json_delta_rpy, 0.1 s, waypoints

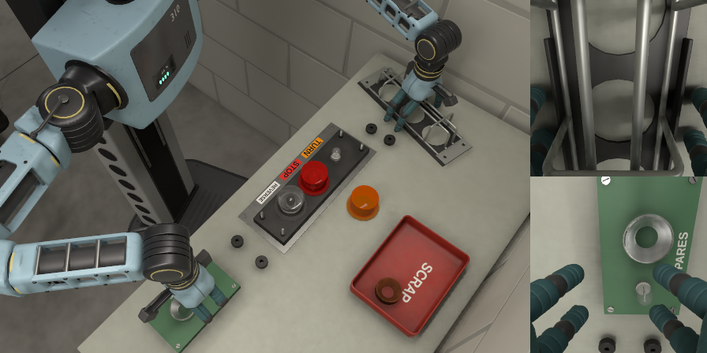R 352 -383 86, 4 0 -100, -95 31 -3, 50, tips 19 -33 131, 19 33 131, -19 33 131, -19 -33 131. L 597 232 15, 0 0 -100, -55 -84 0, 107, tips 19 62 131, 19 -62 131, -19 -62 131, -19 62 131. Base. Camera 596 -530 927, -24 44 -87, 91 40 -5

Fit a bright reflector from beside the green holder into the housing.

{"right": {"position": {"x": -40.3, "y": -21.3, "z": -0.2}, "rotation": {"roll": -0.2, "pitch": 1.8, "yaw": 0.0}, "thumb": {"thumb_x": 0.0, "thumb_y": -0.8, "thumb_z": 0.0}, "index": {"index_x": 0.0, "index_y": 0.6, "index_z": 0.0}, "middle": {"middle_x": 0.0, "middle_y": 0.1, "middle_z": 0.0}, "ring": {"ring_x": 0.0, "ring_y": -0.1, "ring_z": 0.0}}, "left": {"position": {"x": 0.5, "y": 0.8, "z": -0.4}, "grip": 0.95, "thumb": {"thumb_x": 0.0, "thumb_y": 0.1, "thumb_z": 0.0}, "index": {"index_x": 0.0, "index_y": 0.3, "index_z": -0.1}, "middle": {"middle_x": 0.0, "middle_y": 0.3, "middle_z": -0.1}, "ring": {"ring_x": 0.0, "ring_y": -0.9, "ring_z": 1.0}}, "base": {"forward": 0.4, "left": -0.2, "turn_left": 0.0}}
